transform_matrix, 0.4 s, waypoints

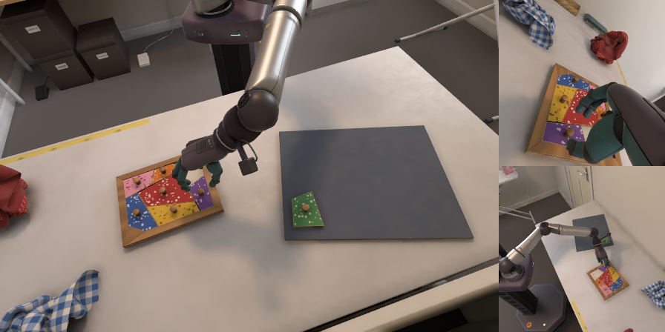R 694 104 73, 11 -18 -98, 29 -94 21, 42, tips 15 18 124, 24 75 126, 6 75 125, -10 40 65, -21 39 59. Camera 982 320 614, -53 -17 -83, -17 98 -9
matrix: 0.951 0.287 0.113 0.694 0.303 -0.935 -0.183 0.104 0.053 0.208 -0.977 0.073; gripper: 0.042; thumb: 0.015 0.018 0.124; index: 0.024 0.075 0.126; middle: 0.006 0.075 0.125; ring: -0.010 0.040 0.065; little: -0.021 0.039 0.059

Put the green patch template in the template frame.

matrix: 0.701 0.697 0.151 0.697 0.712 -0.695 -0.098 0.157 0.037 0.176 -0.984 0.074; thumb: 0.015 0.018 0.125; ring: -0.010 0.040 0.066
